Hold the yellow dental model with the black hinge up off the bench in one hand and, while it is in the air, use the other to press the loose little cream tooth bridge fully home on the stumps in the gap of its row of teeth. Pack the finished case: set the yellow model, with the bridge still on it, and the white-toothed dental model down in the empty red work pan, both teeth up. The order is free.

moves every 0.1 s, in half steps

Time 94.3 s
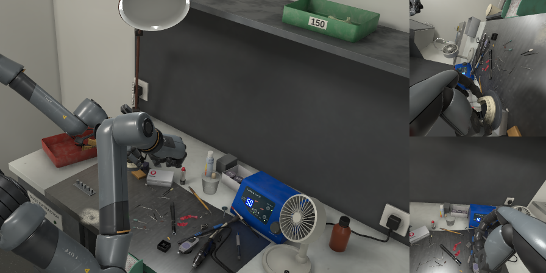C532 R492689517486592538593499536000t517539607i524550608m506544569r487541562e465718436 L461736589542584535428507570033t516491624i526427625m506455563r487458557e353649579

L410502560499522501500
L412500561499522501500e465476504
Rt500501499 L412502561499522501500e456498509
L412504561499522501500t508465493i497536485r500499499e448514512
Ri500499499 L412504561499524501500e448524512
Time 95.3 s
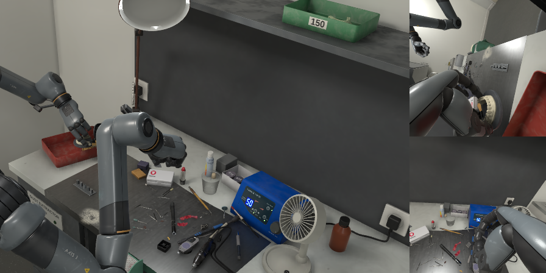C532 R492689517486592537593499536000t517539607i524550608m506544569r487541562e465717436 L416736618552584516461507592033t518491624i526427625m506455563r486457556e329654583

L415510559500520500500
L419516554500516500500e494546503
L430522546500510500500e497546503
Rt501502500i500498500 L443526536499506501500
L463522522
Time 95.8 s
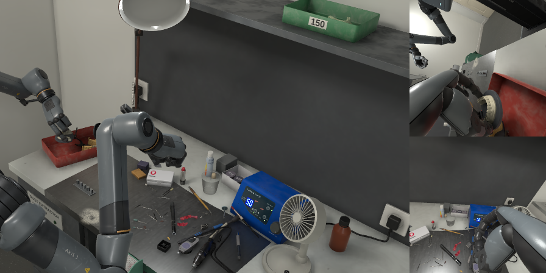C532 R492689517486592537593499536000t517539607i524550608m506544569r487541562e465718437 L396741630554584508473508596033t518491624i526427625m506455563r486457556e327665583

Ri500498499 L477516514501502501500
Rt501502499 L489508508
hold
L499500499
Lt505465494
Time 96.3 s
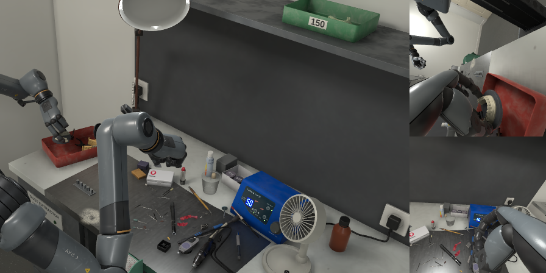C532 R492689517486592537593499536000t517539607i524550609m506544569r487541562e465718436 L393743632553584508474507596033t518491624i526427625m506455563r486457556e328667583

Rt501501499
Rt500501499 L504506493
Ri500499499 L507516485497502500500
L506528486497504500500
L504538490
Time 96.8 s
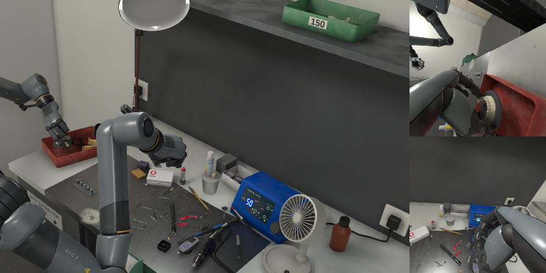C532 R492689517486592537593499536000t517539607i524550608m506544569r487541562e465718436 L394746630553584506475508596034t517491624i526428625m506455563r486457556e329669583

L503542494
L501540499
L500534500
L500526500
L500516500
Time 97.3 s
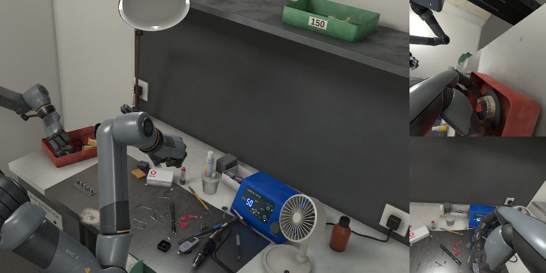C532 R492689517486592537593499536000t517539607i524550608m506544569r487541562e465718437 L394756629553584506475509597034t517491624i526428625m506455563r486457556e332678582

L500508500
Ri500498499 L500504500
hold
Rt501502499
hold
Rt501502500 Lt505471496i497529489
Lt502489500i499512498
Lt500501500i500499500
Rt501501499 Lt500501500i500499500
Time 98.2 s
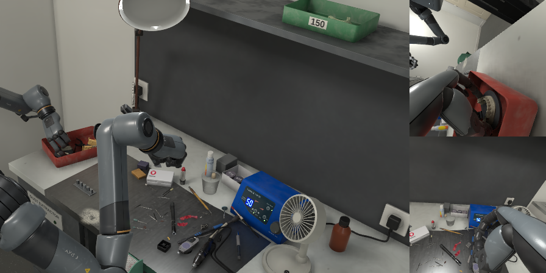C532 R492689517486592537593499536000t517539607i524550608m506544569r487541562e465718436 L394757630553584506475508597035t516493624i526427625m506455563r486457556e332679582

Lt500502500i500498500
Lt500502500i500498500
Lt501504500i501494500m500500501r500501501
Ri500499499 Lt501508499i501487500m500501505r500501505
Lt501507499m500500506r500503506
Lt501503500m500500506r500502507
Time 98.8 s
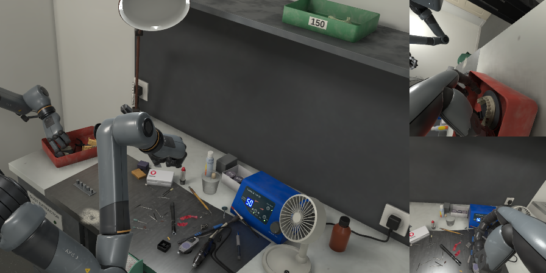C532 R492689517486592537593499536000t517539607i524550608m506544569r487541562e465718437 L394758629553584506475508597050t517501623i527413625m506456569r487459561e333679582

Lt500498500m500500506r500501505
L500494500t500495501m500501505r500500504
L500486500t500494500
L500470500t500496500
L499454499
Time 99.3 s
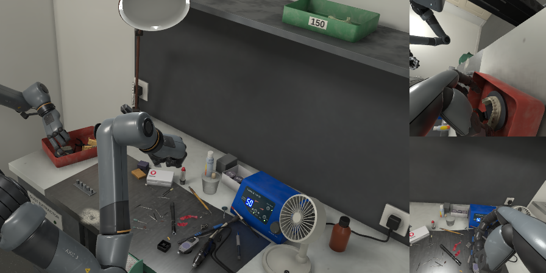C532 R492689517486592537593499536000t517539607i524550608m506544569r487541562e465718437 L395755629553584506475508597044t517495624i527413625m506457574r487460566e331676582

L497436497
L499426493e474436505
L496424482
L493428465
L491440456
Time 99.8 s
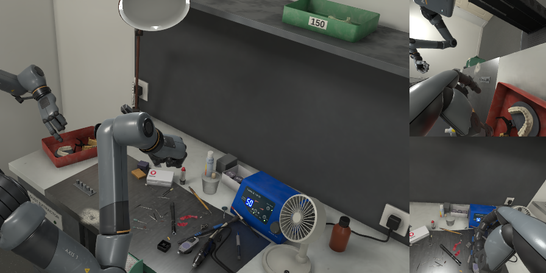C532 R492689517486592537593499536000t517539607i524550608m506544569r487541562e465717436 L394734624553584507475508596044t517495624i527413625m506457574r487460566e321658583

L490448459
L492462466
L493472476
L497484486
hold
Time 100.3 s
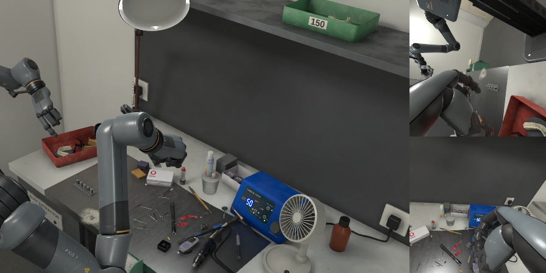C532 R492689517486592537593499536000t517539607i524550608m506544569r487541562e465717436 L392726617553584507475508596044t517495624i527413625m506457574r487460566e312650580

hold
hold
hold
Rt500496501i500505501m500500501r500500501
Rt500486503i502518503m500500503r500499503
Rt500477502i502524502m500500505r500499505
